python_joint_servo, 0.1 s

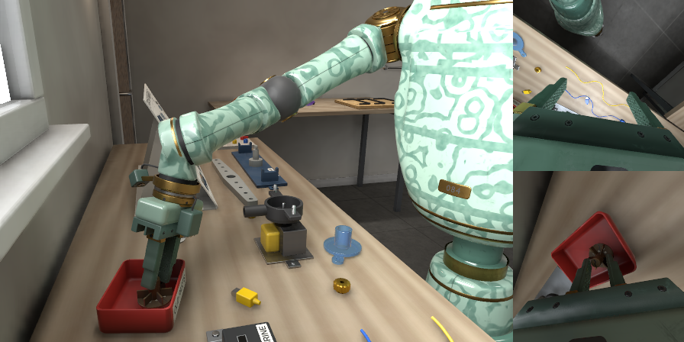R joints 68 14 -61 47 74 -83 -69, 666 -171 39, 31 4 -95, -81 -51 -28, 28. L joints 97 63 -69 135 156 -133 124, 320 249 286, -1 0 -100, -1 100 0, 110. Torso joints 369. Base. Camera 847 327 366, -57 -77 -30, -81 59 0
right.servo_j([1.194, 0.238, -1.069, 0.818, 1.289, -1.440, -1.202])
right.gripper.move(0.028)
left.servo_j([1.693, 1.102, -1.213, 2.360, 2.716, -2.313, 2.157])
left.gripper.move(0.110)
torso.move(0.369)
base.move(0.000, 0.000, 0.000)

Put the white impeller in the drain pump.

right.servo_j([1.197, 0.240, -1.067, 0.822, 1.292, -1.446, -1.200])
